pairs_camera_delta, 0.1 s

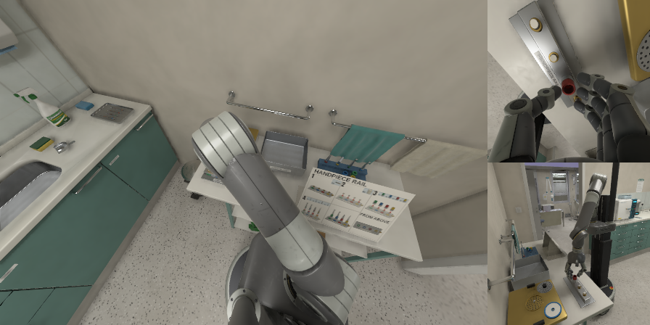R -90 47 940, 7 51 86, 73 -61 31, 27, tips 0 -25 175, 30 23 178, 0 25 179, -30 22 178. Base. Camera 904, 0 -57 -82

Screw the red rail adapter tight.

position x=+0 y=+0 z=-1 rotation rx=+0.0 ry=-16.6 rz=-23.8 grip=-1 thumb thumb_x=+0 thumb_y=+0 thumb_z=+1 index index_x=+0 index_y=+1 index_z=+0 middle middle_x=+0 middle_y=-1 middle_z=+0 ring ring_x=+0 ring_y=+2 ring_z=+0 | base forward=+0 left=+0 turn_left=+0.0
